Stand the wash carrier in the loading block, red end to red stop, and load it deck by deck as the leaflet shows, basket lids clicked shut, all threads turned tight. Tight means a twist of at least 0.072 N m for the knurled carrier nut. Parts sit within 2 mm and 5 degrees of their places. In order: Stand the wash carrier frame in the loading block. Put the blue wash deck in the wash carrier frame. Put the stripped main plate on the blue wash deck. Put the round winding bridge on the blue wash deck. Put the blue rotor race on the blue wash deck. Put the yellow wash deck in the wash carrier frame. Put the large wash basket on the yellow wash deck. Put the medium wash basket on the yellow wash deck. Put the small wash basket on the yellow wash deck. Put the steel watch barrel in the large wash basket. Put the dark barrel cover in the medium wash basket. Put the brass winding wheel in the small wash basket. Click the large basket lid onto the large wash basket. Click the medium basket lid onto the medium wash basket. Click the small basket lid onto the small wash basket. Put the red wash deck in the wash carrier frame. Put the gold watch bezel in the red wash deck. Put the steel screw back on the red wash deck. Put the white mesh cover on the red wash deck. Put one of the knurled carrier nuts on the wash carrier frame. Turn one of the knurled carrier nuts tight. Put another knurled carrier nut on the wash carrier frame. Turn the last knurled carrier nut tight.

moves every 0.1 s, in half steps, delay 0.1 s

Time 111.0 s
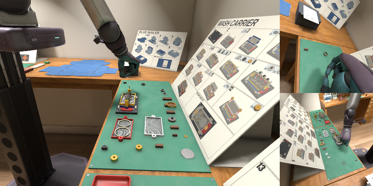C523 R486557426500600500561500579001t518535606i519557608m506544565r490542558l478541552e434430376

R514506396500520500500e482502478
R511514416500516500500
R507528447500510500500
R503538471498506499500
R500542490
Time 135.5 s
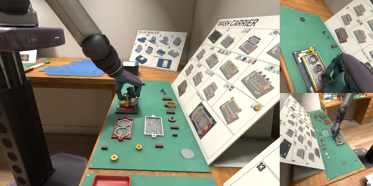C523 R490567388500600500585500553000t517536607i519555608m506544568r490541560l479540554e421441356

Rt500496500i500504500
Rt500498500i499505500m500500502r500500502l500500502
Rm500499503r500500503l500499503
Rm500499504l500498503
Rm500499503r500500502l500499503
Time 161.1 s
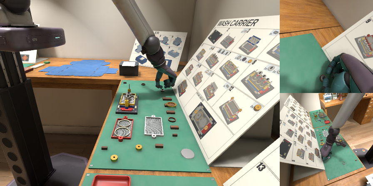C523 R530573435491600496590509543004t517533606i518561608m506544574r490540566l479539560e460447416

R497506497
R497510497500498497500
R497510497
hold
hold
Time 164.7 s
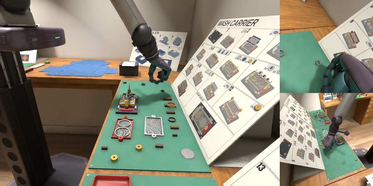C523 R519561422493600496590508544000t517536606i519554608m506545564r490542557l478541553e452435404

R406486397
R408492398
R409500399
R415506404
R424512416
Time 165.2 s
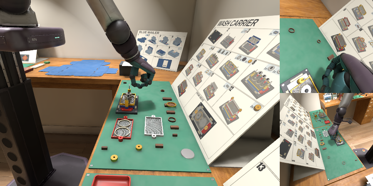C523 R500559400493600496590508543000t517536606i519554608m506545564r490542557l478541553e437431378

R437516432
R457522455
R474524474
R488518490t501504498
R495510496
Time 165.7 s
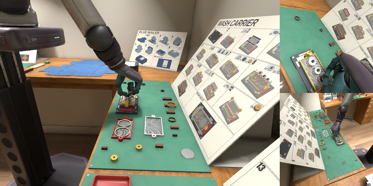C523 R489564389492600497590508543000t517536606i519554608m506545564r490542557l478541553e426434365

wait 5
R499500502
hold
R497500503
hold
hold
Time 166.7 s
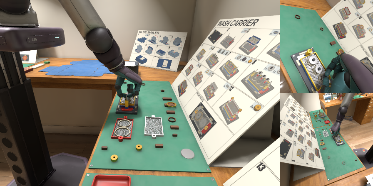C523 R489565388492600497590508543000t517536606i519554608m506545564r490542557l478541553e426435364

hold
R500500500
R500500500499500502500
R500502500
R500504500
R500506500
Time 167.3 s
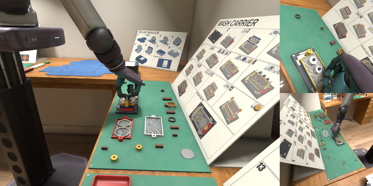C523 R489565388491600496590509543000t517536606i519554608m506545564r490542557l478541553e427435364

R497506500
R497506500
R497506500
R499508502
R497508500
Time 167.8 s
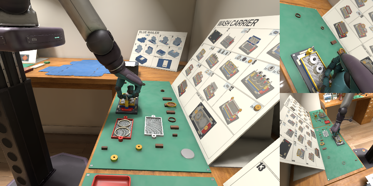C523 R489566388492600496590509543000t517535606i519554608m506545564r490542557l478541553e427436364

R497510500
R497510500
hold
hold
R497504500
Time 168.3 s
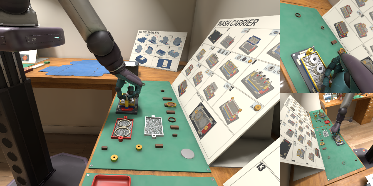C523 R489567389492600496590509543000t517535605i519553607m506545564r490542557l478541553e427437363

R497500500
R497498500
R497496500t501504499i500497500
Rt500501500i500499500
Rt500499500i500501500
Rt500496500i500503499
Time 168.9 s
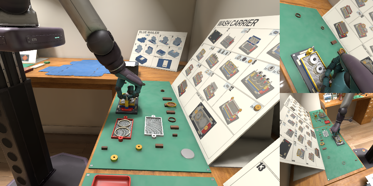C523 R489566389491600496590509543000t517535606i519553608m506545564r490542557l478541553e427436364

Ri500504499
Rt500498500i499505500m500500502r500500501l500500501
R498496499t500501500i499504501m500499505r500500502l500499504
R498488499i499503501m500500506r500499506e501488511
R497478500m500500506l500500503e501478518
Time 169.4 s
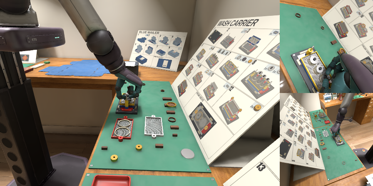C523 R489566389491600496590509543004t517532606i518559607m506545566r490542558l478541554e427436364

R499472502m500500502r500500504l500500502e500472523
R497470503m500500502r500500502e500472523
R499480502m500500502r500500502l500500502e500480516
Rl501500501e501490508
Rl501500501
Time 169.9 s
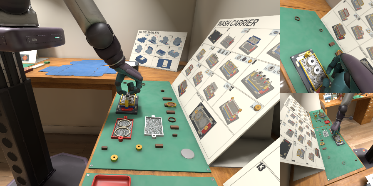C523 R489561389492600496590509543004t517534606i518560608m507544572r490541564l478540558e427431367

Rm500499501r500499501
R497498500l500499501
Rl500499501
Rt500499502i500502502m500500501
Rt501492509i498510511m499501510
Rt501477517i500526517m498514535
Rt501464516i504538514m498542548
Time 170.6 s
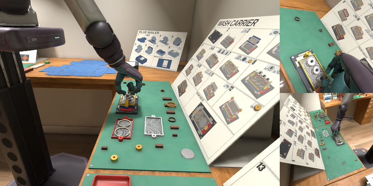C523 R489561388491600496590509543010t518529611i517567615m506543580r490540566l478539560e427431368

Rt498466509i507534505m499554540
Rt498475501i506519499m501545517
Rt497488498i503507498m502528502
Rm502513499
Rm501507500
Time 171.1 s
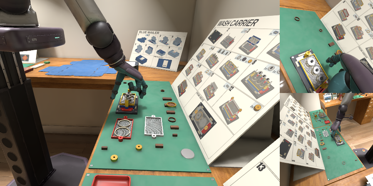C523 R489561388491600496590509543096t516489623i523605624m506602625r490540566l478539560e427431368

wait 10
Rt500502501i500498501m500499500
R498492499t500517501i500484501m500488500
R498488496498502499500t500516501
R498486486500506497500t500513501i500488500m500488500
R497488475500512497500i500489500m500488500
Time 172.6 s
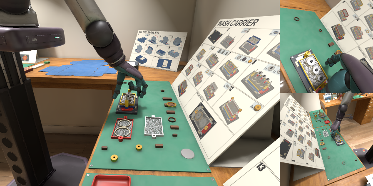C523 R489560388492600496590509543081t515498624i523593626m506597625r490540566l478539560e426430368

R495490458501518496500t500506499i500488500m500488500
R495494445499524494500t500500498m500488500
R494498437501526493500t500506499m500495500
R495502432501528493500t500500499i500499500m500499500
R495504432502530494500t500504500i500497500m500499500r500500499l501500499
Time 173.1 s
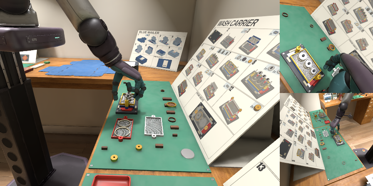C523 R489559379494600497595506531058t515507625i523579625m506581625r490540566l478539560e420431362

R495508432502530494500t500503500i501500500m500498500r500501500l501500500
R494512431501530496500t500505500
R495516432499530494500t500501500i500501500m500499500r500500501e448552446
R496522438499528494500t500504500i499498500m500497500r500500499
R495526445501524496500t500501500i499500500m500499500r500499500
